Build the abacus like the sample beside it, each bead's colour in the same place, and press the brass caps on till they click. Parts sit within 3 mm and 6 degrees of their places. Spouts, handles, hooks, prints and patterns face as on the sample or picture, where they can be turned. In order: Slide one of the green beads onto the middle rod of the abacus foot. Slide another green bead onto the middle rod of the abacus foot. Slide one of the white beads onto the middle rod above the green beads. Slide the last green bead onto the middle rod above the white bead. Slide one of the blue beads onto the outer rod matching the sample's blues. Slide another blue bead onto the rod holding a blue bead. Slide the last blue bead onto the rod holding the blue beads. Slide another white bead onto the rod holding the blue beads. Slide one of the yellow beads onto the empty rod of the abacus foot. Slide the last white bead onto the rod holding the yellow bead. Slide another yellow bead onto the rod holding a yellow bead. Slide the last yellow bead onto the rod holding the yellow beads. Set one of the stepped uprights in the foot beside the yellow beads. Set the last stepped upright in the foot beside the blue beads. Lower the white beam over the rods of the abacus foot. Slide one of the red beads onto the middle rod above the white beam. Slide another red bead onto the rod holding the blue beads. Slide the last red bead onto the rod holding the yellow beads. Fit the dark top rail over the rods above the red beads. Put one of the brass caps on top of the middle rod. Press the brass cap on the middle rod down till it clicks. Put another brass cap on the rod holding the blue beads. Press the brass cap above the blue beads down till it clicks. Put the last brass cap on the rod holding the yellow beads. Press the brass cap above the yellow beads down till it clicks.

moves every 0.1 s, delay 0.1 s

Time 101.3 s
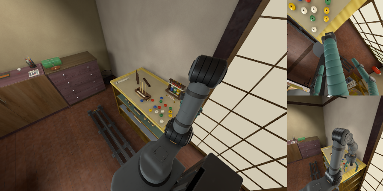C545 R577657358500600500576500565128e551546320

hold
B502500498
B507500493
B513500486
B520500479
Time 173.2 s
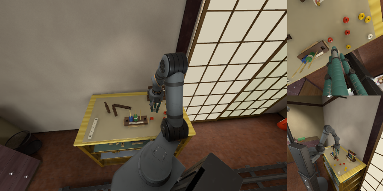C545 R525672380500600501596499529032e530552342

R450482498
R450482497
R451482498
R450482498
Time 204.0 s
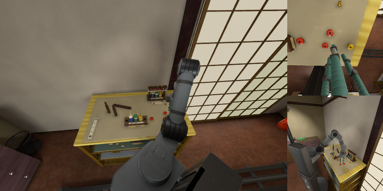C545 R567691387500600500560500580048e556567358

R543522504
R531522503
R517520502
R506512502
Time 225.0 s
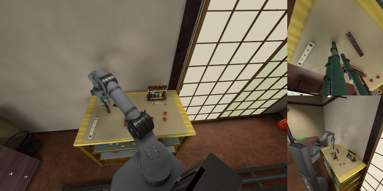C545 R416683405500600500516500599042e452592363

R500505500501500500460
R499500500500500500500
hold
hold
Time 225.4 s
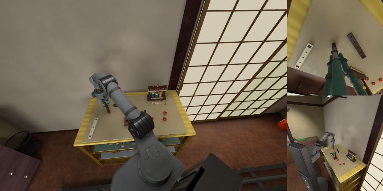C545 R416689405500600501516499599025e452593364

hold
R500500500
hold
hold
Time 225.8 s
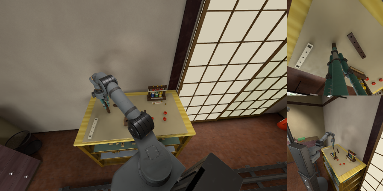C545 R416689405500600500516500599024e452593364

R503492498
R508483496500501500500
R519480490500506500500
R528482484500512500500
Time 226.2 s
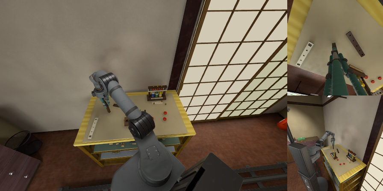C545 R418684404499600501518499598024e454589363

R533486481499516500500
R535490480499517499500
R535492479499518499500
R535492479499518499500
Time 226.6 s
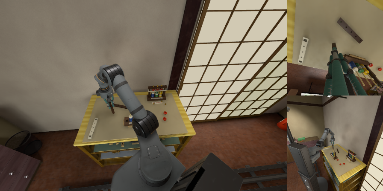C545 R432679396499600501540499592024e464574358

R535492479499517500500e527479490
R535493480499517500500
R536492480499518499500
R535492480498518499500
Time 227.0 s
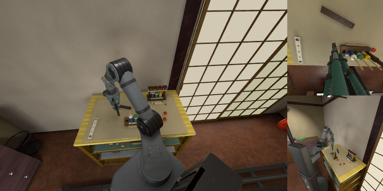C545 R447675387499600501563500578024e475564353

R534493480499517499500
R532495481499516500500
R525502485499511500500
R517508491499506499500
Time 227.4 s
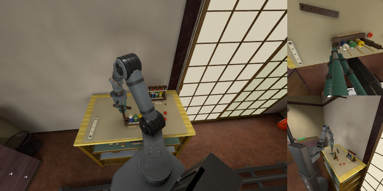C545 R461673379499600501580500560024e486556347

R507508496
R501504499
R500501500500500500500
hold
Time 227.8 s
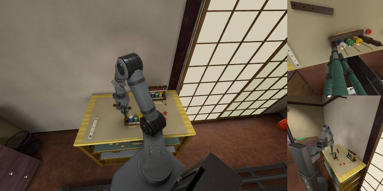C545 R464675377500600500582500558024e488556347

hold
R500507500
R500515500500500501500
R500516500
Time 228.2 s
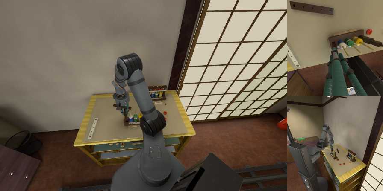C545 R464676377500600500582500557024e487557348

R500512500
R500509499
R500508500
R500506500
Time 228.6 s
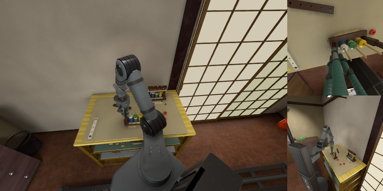C545 R464683377499600500582501557024e485560351

hold
hold
R500507500
R500512500
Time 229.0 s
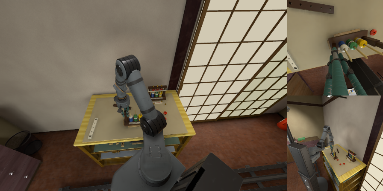C545 R464683377499600501582501557024e485560352

R500515500500500500500
R500515500
R500511500
hold
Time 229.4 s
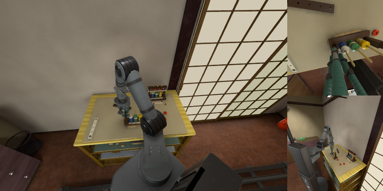C545 R464687378499600501582501557024e483562354

hold
R500503500500500500510
R500501500
R500500500
R500498500
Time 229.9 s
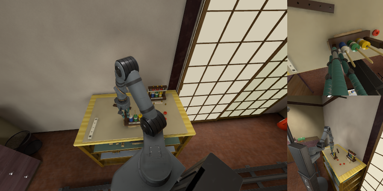C545 R464688377499600501582501557030e483563354

hold
hold
hold
hold
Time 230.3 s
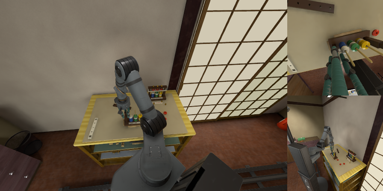C545 R464687377499600501582501557034e483562354

hold
R500489500
R500477500
R500463499
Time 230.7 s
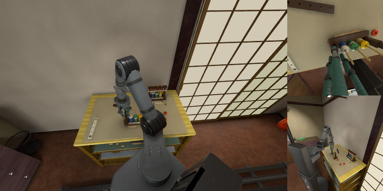C545 R464684377499600501582501557034e484561352

R500455499
R496455500
R492462499500499499500
R482480497499493499500
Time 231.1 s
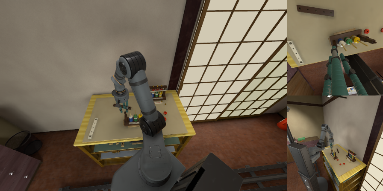C545 R463666377498600501582501558034e490553343

R474496495499486499526
R470509494500483499500
R470514494500482500500
R471515494500481501500
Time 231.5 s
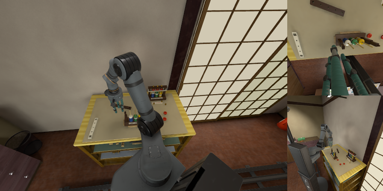C545 R453665375499600501569500573046e486553341

R472515495500481501500
R471515495500482500500
R471516495500482500500
R471516494501481500500
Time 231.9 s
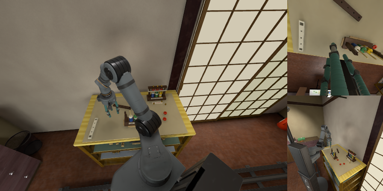C545 R440672373499600500546500589060e475558344

R472515494501481501500
R471515494500482501500
R471515495500482500500
R471515495500482500500
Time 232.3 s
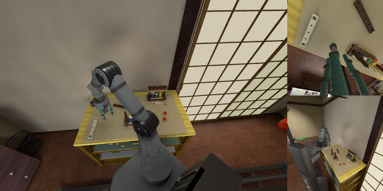C545 R427679370500600500519500598060e464564344

R471515494500482501500
R472515494500482501500
R471515495501481501500
R471516495501481501500
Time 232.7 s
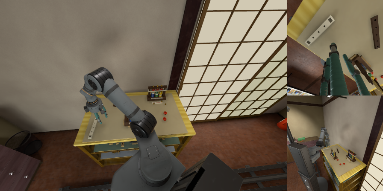C545 R415685368500600500492500600060e453571344

R471516495500482500500
R471515495500482500500
R472516494500482501500
R474519495501483501500
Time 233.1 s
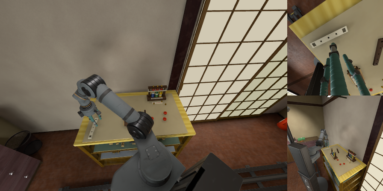C545 R404691366500600500468500595060e443580343

R477522496501485501500
R483524497500491501500
R490523498
R496515500
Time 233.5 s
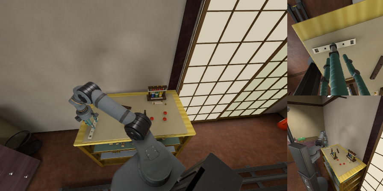C545 R394702364500600500448500586060e435590342

R499505500
hold
R500500500501500500500
hold
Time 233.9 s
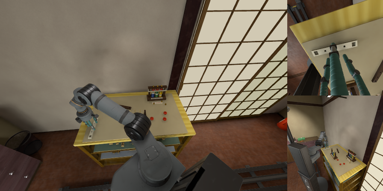C545 R393704364499600500448500586060e434593342

hold
R500506500
R500512501
R500516501
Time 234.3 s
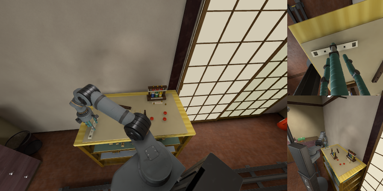C545 R393706364500600501448499586060e433594342

R500516501500500500460
R500511500500500500460
R500505500500500500460
R500501500500500501460
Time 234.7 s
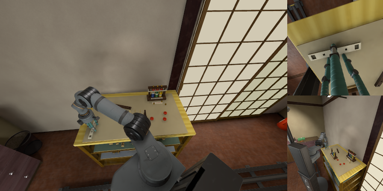C545 R393712364500600500448500586048e432598343

R500500500500500500460
R500500500500500500490
R500500500500500500490
R500500500500500500490
